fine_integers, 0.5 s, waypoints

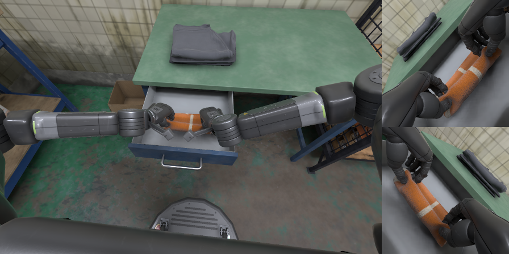R 444 -10 762, 11 2 -99, 94 33 11, 0, tips 17 44 123, 17 61 126, 2 57 125, -12 50 121, -27 55 110. L 446 141 762, 12 -2 -99, -93 34 -12, 5, tips 18 -46 123, 22 -67 126, 4 -66 125, -12 -57 120, -28 -62 109. Base. Head 6 54. Camera 102 8 1324, 51 6 -86, 10 -99 -1
44425,-971,76185,17650,25024,1275,0,1698,4398,12294,1708,6124,12596,216,5674,12451,-1214,5024,12088,-2738,5453,10957,44583,14123,76220,-17485,25035,-1364,498,1827,-4639,12282,2209,-6700,12573,391,-6572,12510,-1182,-5666,12019,-2792,-6189,10941,0,0,0,1003,9482

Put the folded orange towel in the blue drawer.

43777,-1002,75091,17802,25256,889,25,2020,7677,10377,1948,3724,11616,408,4780,12041,-1217,5054,12103,-2730,5449,10958,43843,14135,75070,-17679,25313,-969,0,2030,-7799,10374,2046,-4490,11800,406,-5415,12070,-1154,-5618,12030,-2792,-6184,10943,-1,0,3,1007,9482
